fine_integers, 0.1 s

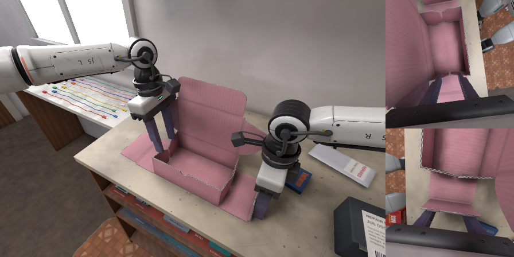R 434 -101 14, -1 -6 -100, 96 -28 0, 70. L 521 191 80, -3 -14 -99, -96 28 -1, 51. Base. Camera 150 19 471, 74 18 -64, 23 -97 0
43371,-10096,1382,24841,18596,-698,7002,52059,19145,8040,18199,-24239,1455,5120,0,0,0

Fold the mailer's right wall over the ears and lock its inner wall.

43762,-9598,2782,24845,18655,-619,6991,51953,19212,6340,18147,-24211,1282,5235,1,4,1
